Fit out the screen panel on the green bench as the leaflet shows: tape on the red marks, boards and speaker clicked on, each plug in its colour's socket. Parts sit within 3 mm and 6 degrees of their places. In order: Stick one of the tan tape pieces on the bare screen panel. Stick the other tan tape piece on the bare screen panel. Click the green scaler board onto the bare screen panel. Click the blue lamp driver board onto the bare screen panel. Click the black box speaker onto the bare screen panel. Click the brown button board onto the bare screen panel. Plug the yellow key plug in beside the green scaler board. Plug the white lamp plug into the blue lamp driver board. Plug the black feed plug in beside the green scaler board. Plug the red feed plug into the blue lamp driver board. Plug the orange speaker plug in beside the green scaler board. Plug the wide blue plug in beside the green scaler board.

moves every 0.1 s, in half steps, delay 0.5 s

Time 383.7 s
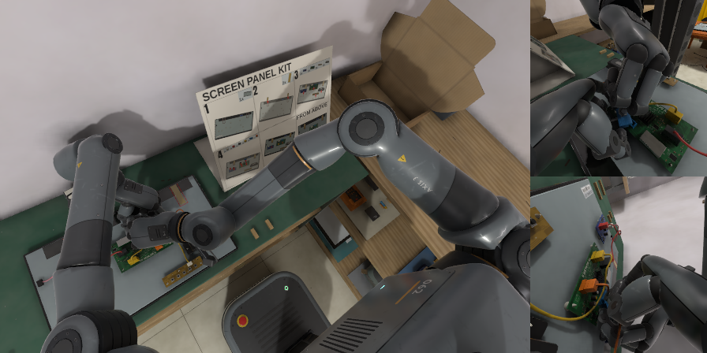C563 R453674292459578547412479458000t535549587i523543622m506544575r487540567e558589319 L452681295502588453402493482019t517478608i526429609m506457575r487459567e458623237

Rt490496495 Lt500500499i500501500
Rt490495494 Lt501498499i500503499m500500498r500500498
Rt490497493 Lt501495498i500505498m500500497r500500497
Rt489495496 Li500506498
Rt490497493i502525505 Lm500500497r500500497
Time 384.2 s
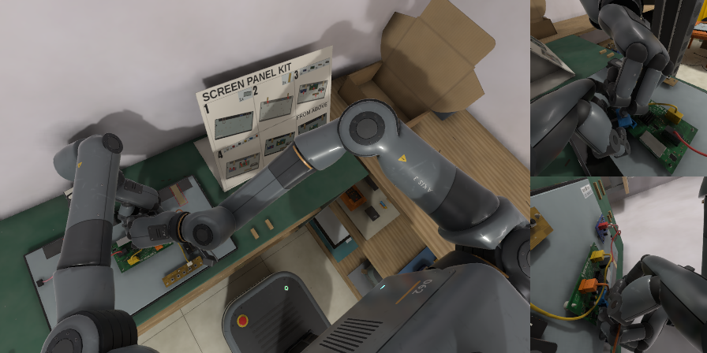C563 R453674292459578547412479458000t535550587i523546623m506544575r487540567e558589319 L452681295502588453402493482015t517475608i526431609m506457575r487459567e458623237

R500504500502500499500t490495494 Lm500500497r500500497
Rt490496495i502524505 Lm500500497
Rt490495494i502524505 Lm500500497r500500497
Rt490497493
Rt489495496 Lt500495499m500500497r500500497
Rt490497493
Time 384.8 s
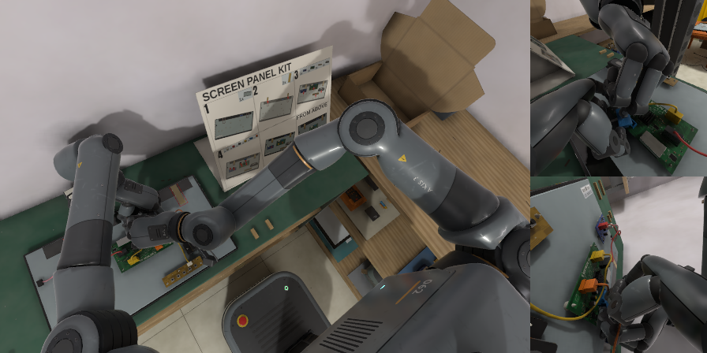C563 R453674292459578547412479458000t535550587i523546623m506544575r487540567e558589318 L452681295502588453402493482015t517475607i526432609m506456571r487459563e458623237

Rt490495494i502523505 L499498498m500500497r500499498
Rt490496495 L499496498
Rt490495494 L500496497
Rt490497493 L500496497m500499499r500499499
Rt489495496i502522505
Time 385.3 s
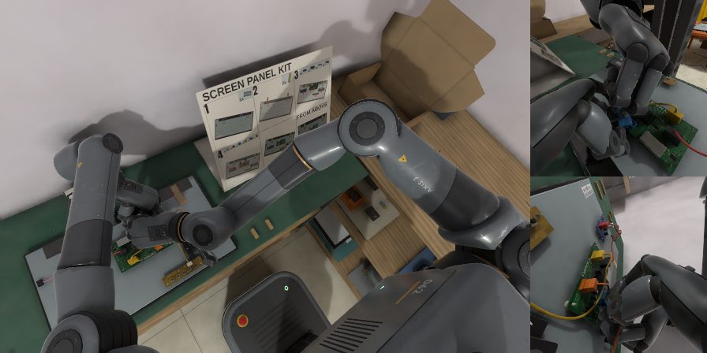C563 R453674292459578547412479458000t535550587i523546623m506544575r487540567e558589318 L452681295502588453402493482015t517475607i526432609m506456566r487459559e458623237

Rt490497493
Rt490495494
Rt490496495i502521505
R500496500t490495494 Lt502492498i499508497
R503484495t490497493 Li499509497
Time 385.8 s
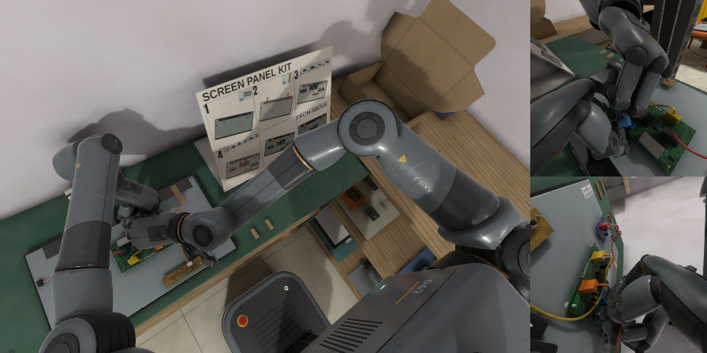C563 R453674292459578547412479458000t535550587i523546623m506544575r487540567e558589318 L452680295502588453402493482015t516475607i526432609m506456564r487458557e458622236

R515468490498498504500t489495496i502520505
R531456484495492510500t490497493i501509503e535476528
R548458480492486515500t490495494i500504501e553490544
R564464480490482519500t490497495i500503501
R571472484488480523500t490496494i500504502
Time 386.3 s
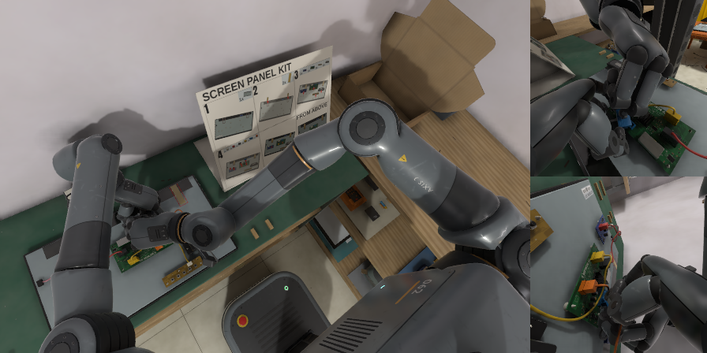C563 R454672291460578547412480458000t535550587i523545623m506544575r487540567e558588318 L452680295502588453402493482014t516475607i526432609m506455564r486458557e458622236

R575482489488480526500t490498494e599558561
R572488492488480526500t490498496e599564545
R567490493489480525500t491498495i501511505e597560533 L500500500
R556494495491484518500t491497496i501512505e579554519
R539498496495488512500t491497494e559538510
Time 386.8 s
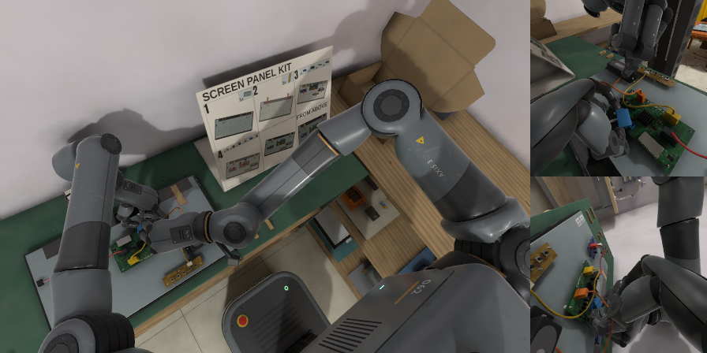C563 R467662286443574535422464449000t535547587i523536619m506544575r487540567e574589331 L452680294502588453402493482014t516475608i526433609m506455564r486458557e457623235

R521500497496492508500t491496496e532522504
Rt492497495i501512505
R500500500t492497496i501514506
Rt493497495
Rt493497497
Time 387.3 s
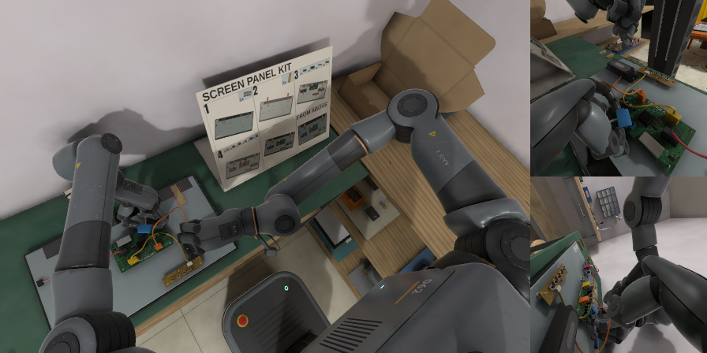C563 R483659284425564518439445442000t534545586i523537619m506544575r487540567e596602339 L452680295502588453402493482014t516475608i526433609m506455564r486458557e458622236

Rt493496496 L500496500t502489497i499510496
Rt493495496 L501490502t502489496e494486500
Ri501516507 L501486502507498502500i499511495e487484482
Rt494495495 L502488499519492507500e476490450
L500490494529488509500
Rt494495495i501517507 L499490493532488510500
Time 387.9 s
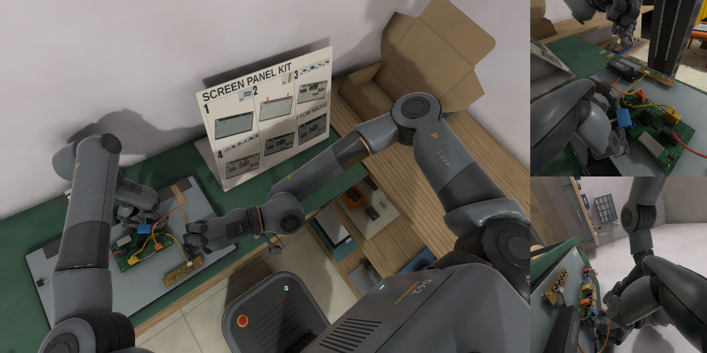C563 R483659284424563517441444442000t535544586i522535618m506544575r487540567e598603339 L452680295502588453402493482014t516475608i526433609m506455564r486458557e458622236

Rt494494495 L499490496532488510500
L500492497530488511500
L500494497529486509500
L499494496531486508500
Rt498497498i501507502 L499494496532488510500
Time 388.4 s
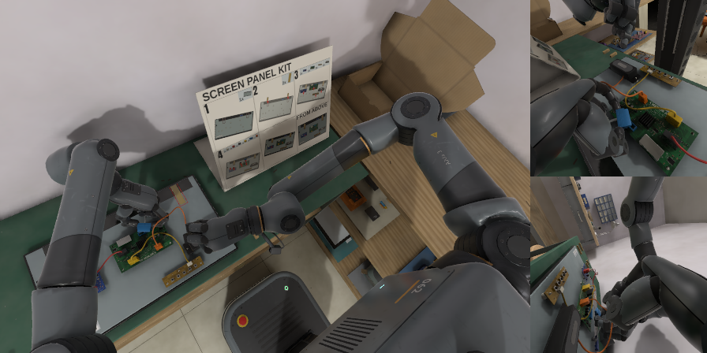C563 R483659284424563517441444442000t535544585i522535618m506544575r487540567e598603339 L452677295499595468404490475014t516474607i526433609m506455564r486458557e452620222

Rt499499498i500503501 L500496494530490511500
Rt498500498i500501500 L502498496530488511500
L500498497532488510500
Rt497501498i500499500 L499496496532488510500e506480440
Ri500498500 L500498494532488510500
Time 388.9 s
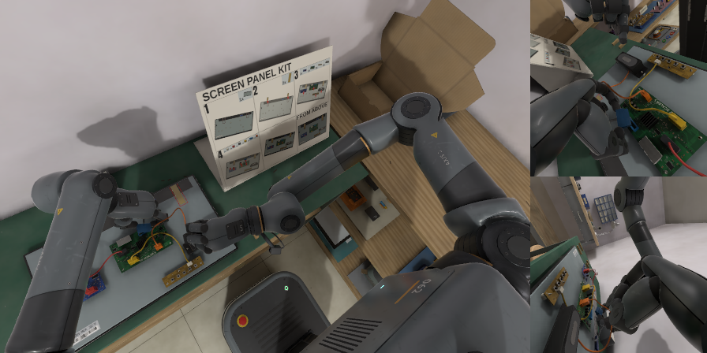C563 R483659284424563517441444442000t529541582i524549624m506544575r487540567e598603339 L452676295491599495409490461014t516474607i526433609m506455564r486458557e450618203

Rt498502498 L500500494530488511500
Rt498502499 L500500494530488511500
L500500497532488510500
Rt500501499 L500500497532488510500
Rt500501499 L500500494530488511500
